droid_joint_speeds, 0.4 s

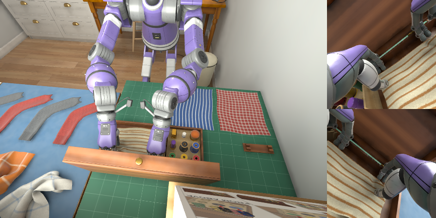R joints 105 8 -51 48 33 -62 25, 769 -69 792, 7 1 -100, 99 11 7, 26, tips 15 26 125, 23 67 125, 6 67 125, -10 41 66. L joints 105 10 -50 48 35 -62 24, 771 88 791, 7 -1 -100, -99 10 -7, 26, tips 15 -26 124, 24 -68 125, 6 -67 125, -10 -40 66. Torso joints 274. Base. Camera 978 147 1379, -58 -7 -81, -11 99 0

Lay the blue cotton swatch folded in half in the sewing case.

[0.07, -0.01, 0.02, -0.01, 0.02, -0.06, -0.03, 0.73, 0.000, 0.000, 0.000, 0.000, 0.000, 0.000, 0.000, 0.000, 0.000, 0.000, 0.000, 0.000, 0.08, 0.00, -0.01, -0.01, 0.05, -0.06, -0.01, 0.73, 0.000, 0.000, 0.000, 0.000, 0.000, 0.000, 0.000, 0.000, 0.000, 0.000, 0.000, 0.000, 0.000, 0.000, 0.000, 0.000]
